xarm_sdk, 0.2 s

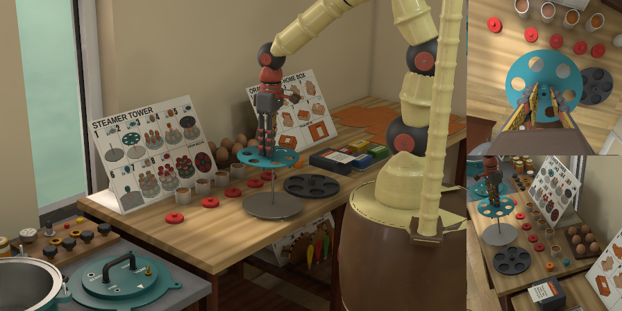R 435 -88 204, 1 1 -100, -22 -97 -1, 26. Base. Camera 76 1824 928, 22 -91 -36, -97 -24 0
arm.set_servo_cartesian([435.2, -88.5, 203.7, -179.3, -0.4, -12.9])
arm.set_gripper_position(169)
base.move(0.0, 0.0, 0.0)

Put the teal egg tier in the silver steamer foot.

arm.set_servo_cartesian([422.1, -104.9, 185.1, -180.1, -0.2, -13.3])
arm.set_gripper_position(98)
base.move(0.0, -0.1, 0.0)
